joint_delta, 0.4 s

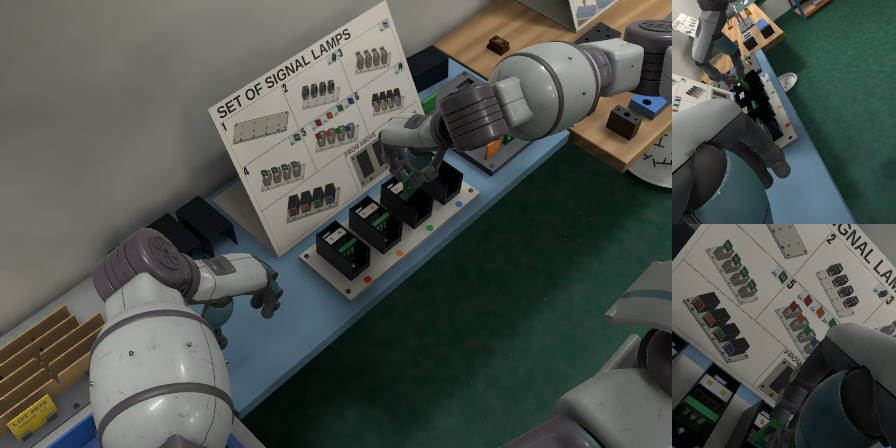R joints 90 34 -72 124 33 -104 71, 639 -34 129, 0 -15 -99, 100 1 0, 3, tips 22 45 152, 29 69 154, 6 69 154. L joints 110 77 -88 105 122 -70 -71, 597 381 165, 1 0 -100, 1 100 0, 62, tips 21 -16 153, 30 -99 155, 5 -99 155. Torso joints 439. Base. Camera 62 722 1173, 44 -44 -78, -71 -71 0

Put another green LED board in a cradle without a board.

R492510495501490528484497t502512497i500492497m500495498 L500500500500500500500501t500500500i500500500m500500500 B500500500
